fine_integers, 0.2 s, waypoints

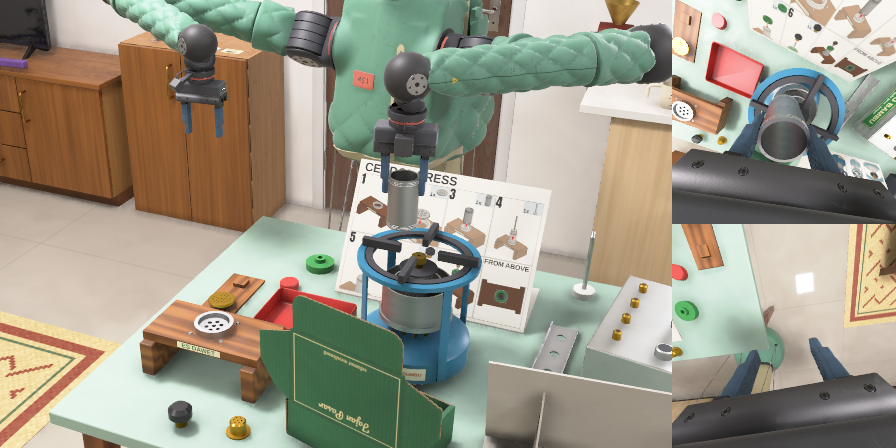R 531 -280 273, 0 0 -100, 20 -98 0, 69. L 740 334 347, -1 0 -100, -31 95 0, 56. Base. Camera 2047 894 992, -78 -42 -45, -48 88 1
53075,-27955,27284,-31229,-3115,25,6855,74034,33371,34746,4934,-30941,-36,5578,0,0,0

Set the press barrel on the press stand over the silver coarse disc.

53065,-27966,27270,-31221,-3111,5,6855,78827,28073,34580,9616,-29935,-41,4569,0,2,-4
